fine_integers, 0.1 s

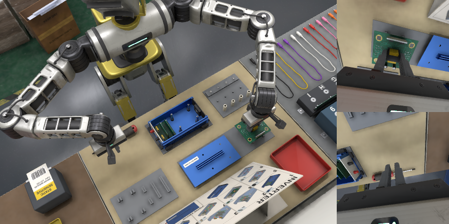R 368 -250 120, 0 0 -100, 5 -100 0, 11. L 523 249 69, 0 0 -100, 5 -100 0, 31. Base. Camera 835 -209 1155, -43 17 -89, 48 87 -7
36819,-24986,12029,-31392,-749,-11,1081,52334,24909,6863,31379,723,13,3127,0,0,0

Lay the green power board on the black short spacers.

36833,-24983,12002,-31391,-749,-16,1081,50351,22657,8963,31380,715,-12,89,-1,-1,-2
